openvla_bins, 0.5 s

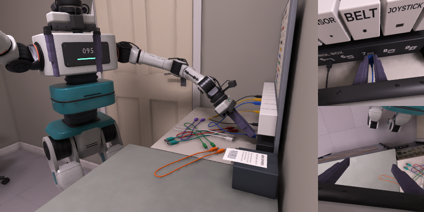R -255 -115 659, 4 96 27, 73 -21 64, 128. L 367 106 822, 66 74 -13, -46 26 -85, 15. Base. Camera 1193, -4 -96 -27

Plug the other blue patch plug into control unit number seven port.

128 128 128 128 128 128 255 135 129 125 128 128 128 0 128 128 128
